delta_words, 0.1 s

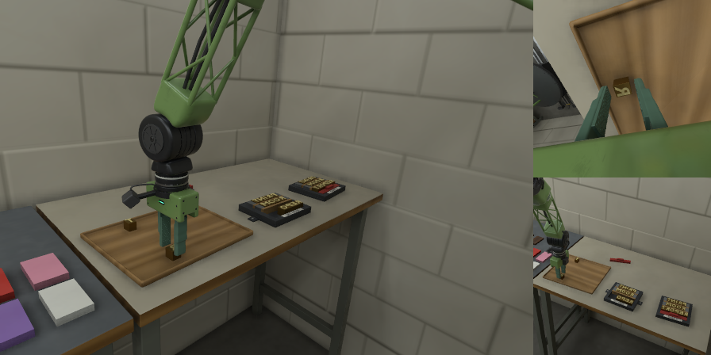R -170 370 615, 0 100 0, -78 0 63, 40. Base. Camera 395, 2 30 95, 100 -8 0

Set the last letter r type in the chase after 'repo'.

R left 1 down 8 tipaway 0 B500500500
